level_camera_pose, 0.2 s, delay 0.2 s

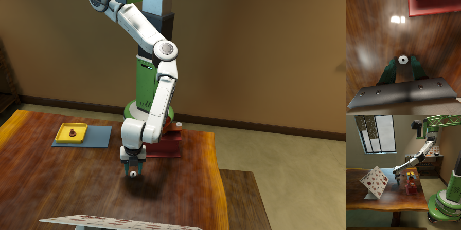R -81 761 589, 0 100 0, 99 0 16, 41. Base. Camera 800, 7 61 79, 99 -11 0
R480690397500600500599500516041 B500500500

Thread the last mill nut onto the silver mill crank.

R480696397500600500599500516022
